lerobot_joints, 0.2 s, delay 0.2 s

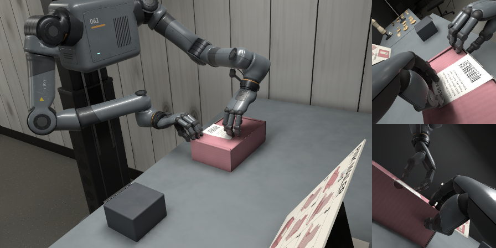R joints 2 25 -58 114 109 60 -96, 477 2 73, 77 1 -63, 63 1 77, 26, tips 17 25 124, 25 68 124, 6 67 124, -15 69 120. L joints 40 27 -30 80 75 -82 -51, 584 79 100, -8 -1 -100, -5 100 -1, 32, tips 15 -23 124, 25 -67 125, 6 -75 127, -14 -68 121. Torso joints 693. Base. Camera 1158 -808 627, -60 68 -43, 77 63 -8
{"right_j1.pos": 1.6, "right_j2.pos": 24.6, "right_j3.pos": -57.5, "right_j4.pos": 114.0, "right_j5.pos": 109.1, "right_j6.pos": 60.2, "right_j7.pos": -95.6, "right_grip.pos": 27, "right_thumb_x.pos": 17.3, "right_thumb_y.pos": 25.5, "right_thumb_z.pos": 123.6, "right_index_x.pos": 25.4, "right_index_y.pos": 67.7, "right_index_z.pos": 124.4, "right_middle_x.pos": 5.6, "right_middle_y.pos": 67.5, "right_middle_z.pos": 124.4, "right_ring_x.pos": -14.5, "right_ring_y.pos": 68.7, "right_ring_z.pos": 120.4, "left_j1.pos": 39.6, "left_j2.pos": 27.3, "left_j3.pos": -30.1, "left_j4.pos": 80.2, "left_j5.pos": 75.5, "left_j6.pos": -81.8, "left_j7.pos": -51.5, "left_grip.pos": 33, "left_thumb_x.pos": 15.3, "left_thumb_y.pos": -22.8, "left_thumb_z.pos": 124.3, "left_index_x.pos": 25.4, "left_index_y.pos": -67.5, "left_index_z.pos": 124.7, "left_middle_x.pos": 5.6, "left_middle_y.pos": -75.0, "left_middle_z.pos": 126.9, "left_ring_x.pos": -14.4, "left_ring_y.pos": -67.9, "left_ring_z.pos": 121.3, "t1.pos": 692.8, "forward.pos": 0.0, "left.pos": 0.0, "turn_left.pos": 0.0}

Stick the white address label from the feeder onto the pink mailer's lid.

{"right_j1.pos": 1.5, "right_j2.pos": 24.4, "right_j3.pos": -57.1, "right_j4.pos": 112.8, "right_j5.pos": 110.9, "right_j6.pos": 59.6, "right_j7.pos": -95.0, "right_grip.pos": 26, "right_thumb_x.pos": 17.0, "right_thumb_y.pos": 25.1, "right_thumb_z.pos": 123.6, "right_index_x.pos": 25.4, "right_index_y.pos": 67.1, "right_index_z.pos": 125.1, "right_middle_x.pos": 5.6, "right_middle_y.pos": 66.4, "right_middle_z.pos": 124.9, "right_ring_x.pos": -12.6, "right_ring_y.pos": 47.5, "right_ring_z.pos": 113.0, "left_j1.pos": 33.8, "left_j2.pos": 33.2, "left_j3.pos": -26.3, "left_j4.pos": 88.1, "left_j5.pos": 78.5, "left_j6.pos": -85.1, "left_j7.pos": -52.0, "left_grip.pos": 50, "left_thumb_x.pos": 17.3, "left_thumb_y.pos": -14.8, "left_thumb_z.pos": 123.3, "left_index_x.pos": 26.4, "left_index_y.pos": -78.5, "left_index_z.pos": 124.7, "left_middle_x.pos": 5.6, "left_middle_y.pos": -79.4, "left_middle_z.pos": 125.1, "left_ring_x.pos": -15.4, "left_ring_y.pos": -78.9, "left_ring_z.pos": 121.3, "t1.pos": 692.1, "forward.pos": -0.1, "left.pos": 0.0, "turn_left.pos": 0.0}
